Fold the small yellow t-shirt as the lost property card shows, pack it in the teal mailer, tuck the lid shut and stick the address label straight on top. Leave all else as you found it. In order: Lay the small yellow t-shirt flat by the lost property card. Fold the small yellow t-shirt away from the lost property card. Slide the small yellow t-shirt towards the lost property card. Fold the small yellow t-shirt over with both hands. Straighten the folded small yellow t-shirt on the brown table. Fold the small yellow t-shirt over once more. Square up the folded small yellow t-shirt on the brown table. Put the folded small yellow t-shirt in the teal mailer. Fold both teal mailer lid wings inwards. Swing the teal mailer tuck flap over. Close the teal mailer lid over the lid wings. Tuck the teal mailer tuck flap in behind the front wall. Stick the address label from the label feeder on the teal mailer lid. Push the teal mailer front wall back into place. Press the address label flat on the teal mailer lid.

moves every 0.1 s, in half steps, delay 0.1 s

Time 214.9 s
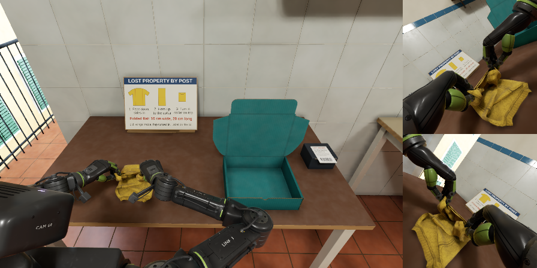C537 R444670405472585545456447573000t516548621i521557625m505554624r488550622l473553609e539651339 L412670406529585544454553429000t516452621i523442626m505448623r487450622l472448609e313644346

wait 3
R500498498 L500498498502500500500
R499502494502502500500 L499502494
R499506490504502502500 L499508488502498498500
R500512486504502502500 L500514484504496498500
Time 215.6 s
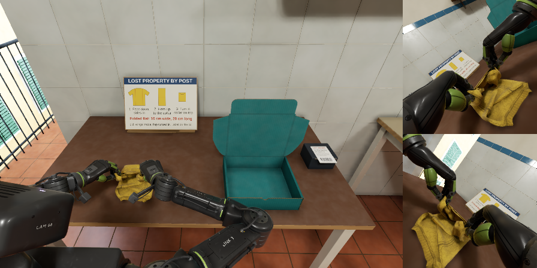C537 R444670405473585545456447573000t516548621i521557625m505554624r488550622l473553609e539652339 L412670406529585545454553429000t516452621i523442626m505448623r487450622l472448609e313645345

R502518482504504502500e505514487 L500518482506496497500e497518492
R502520482504504504500 L500520482506496497500
R500520482504504504500 L498520482506496497500
R500522482504504504500 L498520482506496497500
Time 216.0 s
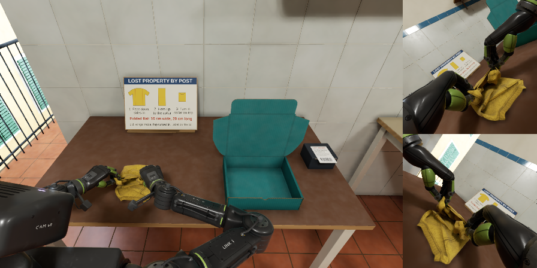C537 R444674402472583549459444572000t516548621i521557625m505554624r488550622l473553609e540655336 L412674403529583548457556429000t516452621i523442626m505449623r487450622l472448609e312649344

R500522482506504503500 L498520482506496497500
R502522484506504501500 L498522484504496498500
R500520486506504501500 L498522486504496498500
R501516488 L499516488504498498500
